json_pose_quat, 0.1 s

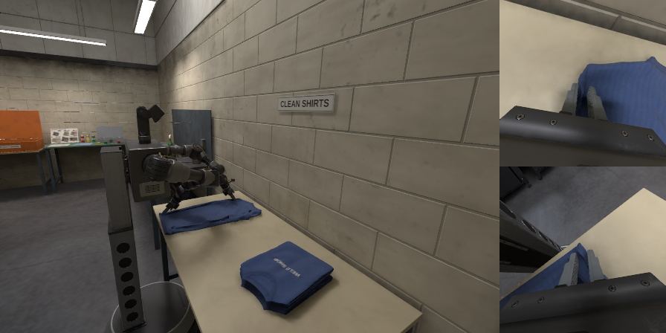R 145 192 19, -60 31 -74, 47 88 0, 19. L 690 188 19, 52 -2 -85, -2 -100 1, 19. Base. Camera -88 -1366 722, 49 84 -24, 86 -51 2
{"right": {"position": [0.145, 0.192, 0.019], "rotation": [0.350, -0.225, -0.905, -0.085], "gripper": 0.019}, "left": {"position": [0.690, 0.188, 0.019], "rotation": [0.008, 0.962, -0.008, 0.271], "gripper": 0.019}, "base": [0.000, 0.000, 0.000]}

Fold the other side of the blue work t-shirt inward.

{"right": {"position": [0.145, 0.190, 0.014], "rotation": [0.344, -0.225, -0.907, -0.085], "gripper": 0.010}, "left": {"position": [0.690, 0.187, 0.013], "rotation": [0.007, 0.964, -0.008, 0.265], "gripper": 0.010}}
